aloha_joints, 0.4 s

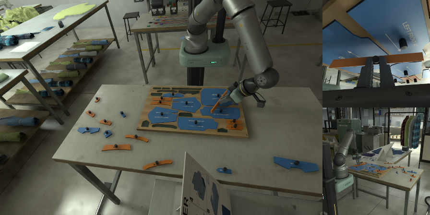R joints -19 50 11 88 -29 78 -17, 496 142 52, -29 -54 -79, 88 -48 0, 10. Torso joints 523. Base. Camera 1103 19 616, -68 -21 -71, -18 98 -12
[-0.332, 0.878, 0.200, 1.539, -0.503, 1.369, -0.300, 0.09, 0.523, 0.000, 0.000, 0.000]

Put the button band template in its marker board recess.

[-0.142, 0.670, 0.294, 1.824, -0.428, 0.912, -0.376, 0.00, 0.523, 0.000, 0.000, 0.000]
